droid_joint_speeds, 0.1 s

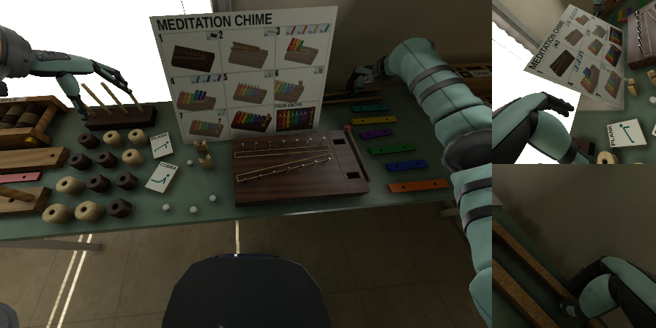R joints 76 51 -39 45 88 -65 12, 748 -374 793, 0 1 -100, 99 15 0, 9, tips 13 28 104, 18 49 105, 3 50 105. L joints 61 102 -30 118 123 -68 23, 500 299 963, 0 0 -100, -82 58 0, 81, tips 13 10 103, 18 -89 104, 3 -90 105. Torso joints 132. Base. Head 1 45. Camera 216 1 1218, 48 1 -88, 1 -100 0

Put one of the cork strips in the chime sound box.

[0.00, 0.00, 0.00, 0.00, 0.00, 0.00, 0.00, 1.00, 0.000, 0.000, 0.000, 0.000, 0.000, 0.000, 0.000, 0.000, 0.000, 0.00, 0.00, 0.00, 0.00, 0.00, 0.00, 0.00, 0.00, 0.000, 0.000, 0.000, 0.000, 0.000, 0.000, 0.000, 0.000, 0.000, 0.000, 0.000, 0.000, 0.00, 0.00, 0.00]
